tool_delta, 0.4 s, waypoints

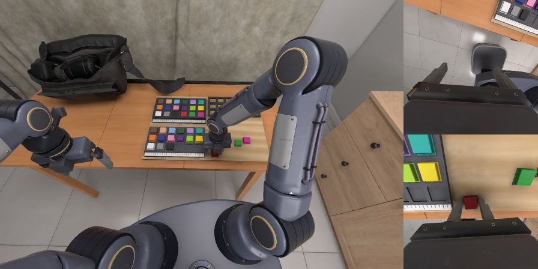R 60 685 361, 0 100 0, 100 0 5, 40. L -327 464 193, 0 100 0, 99 0 17, 110. Base. Camera 716, 0 83 55, 100 0 0

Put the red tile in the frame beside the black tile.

R500500500500500501460 L500499500500500500500 B500500500
